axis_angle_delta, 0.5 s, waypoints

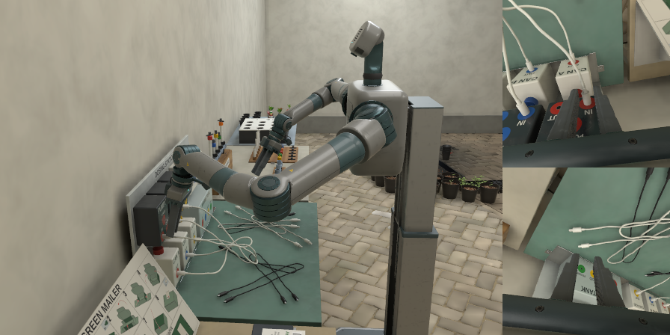R 506 -398 183, 48 27 -83, -48 88 1, 25. L 706 320 227, 26 -1 -96, 5 100 0, 25. Base. Camera 288 1671 887, 11 -94 -31, -99 -11 -3

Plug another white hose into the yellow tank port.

right position: 4.5 0.6 -5.7; rotation: -0.05 0.26 -0.97 39.6
left position: -9.6 3.7 1.9; rotation: -0.14 -0.51 -0.85 25.9
base: 0.0 0.0 0.0
